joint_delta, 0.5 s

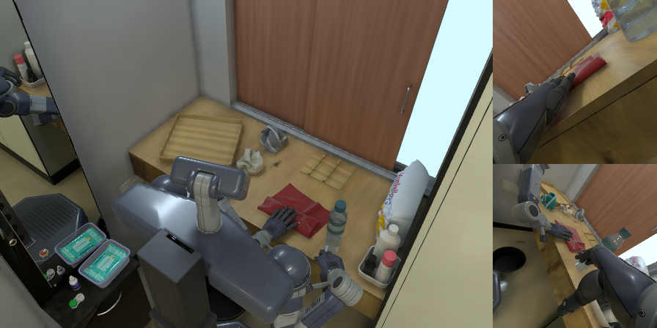R joints -52 -14 100 137 72 -111 -45, 288 -234 933, 15 14 -98, 71 67 20, 96, tips 15 -12 123, 21 106 124, 4 106 125, -13 107 122, -28 104 102. L joints 17 57 -129 94 -16 -86 121, 459 23 753, 48 0 -88, -88 0 -48, 29, tips 55 -104 74, 26 -142 98, 4 -154 101, -17 -145 98, -40 -123 85. Torso joints 552. Base. Camera -453 -498 2235, 55 43 -72, 60 -80 -1

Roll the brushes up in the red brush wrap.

R500500500500500500500500 L496507499495510507502501t501501501i501500499m500501502r500500501l500500500 B500500500
